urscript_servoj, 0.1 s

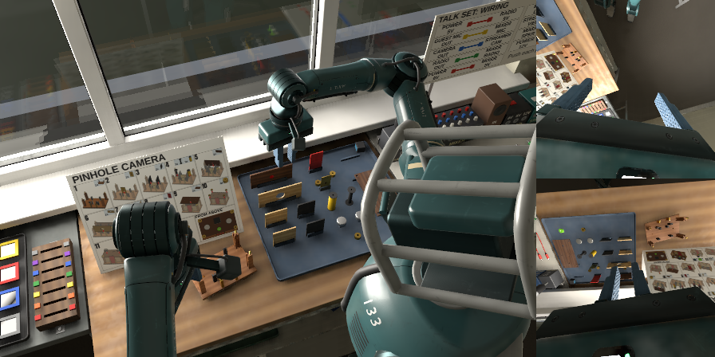R joints 106 76 -88 120 -78 103 -90, 360 -331 387, 0 0 -100, 70 71 0, 22. L joints 122 35 -79 93 -60 115 -112, 391 147 566, 0 0 -100, 0 100 0, 110. Torso joints 500. Base. Camera 171 393 1226, 19 -60 -77, -96 -28 -2
servoj([1.8474, 1.3266, -1.5298, 2.0921, -1.3562, 1.7994, -1.5705]) # right
rq_move(204) # right
servoj([2.1215, 0.6022, -1.3816, 1.6278, -1.0426, 2.0098, -1.9490]) # left
rq_move(0) # left
set_torso([0.500])
set_base([0.000, 0.000, 0.0000])

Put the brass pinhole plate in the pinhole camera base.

servoj([1.7970, 1.3977, -1.5570, 2.0884, -1.4186, 1.7522, -1.4915]) # right
set_base([0.000, 0.000, -0.0003])
